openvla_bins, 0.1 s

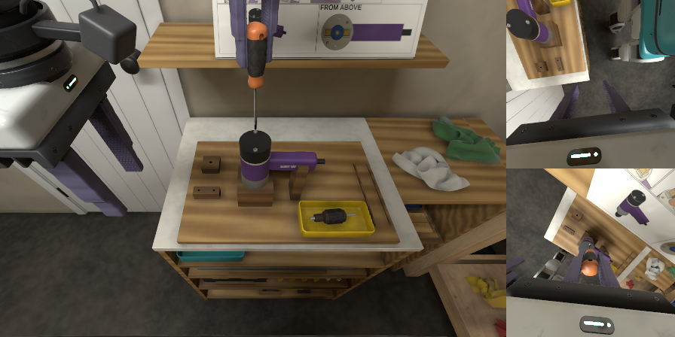R 2 -186 378, 0 62 79, 91 -33 26, 32. L -175 22 311, 0 61 79, -1 79 -61, 60. Base. Head 0 52. Camera 564, 0 -62 -79

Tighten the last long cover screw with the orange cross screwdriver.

128 128 128 128 128 128 0 128 128 128 128 128 128 119 128 128 128 128 128
